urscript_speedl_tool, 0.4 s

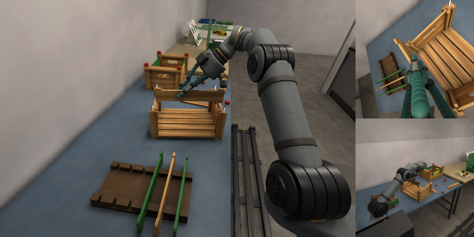R 19 350 692, -68 73 -1, -3 -1 100, 13. Base. Camera 1361, 2 56 83, 100 -3 0

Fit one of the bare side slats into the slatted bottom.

speedl(in_tool([-0.052, 0.004, 0.065, 0.01, 0.01, 0.05]), a=5)
rq_move(255)
set_base([0.000, 0.000, 0.000])
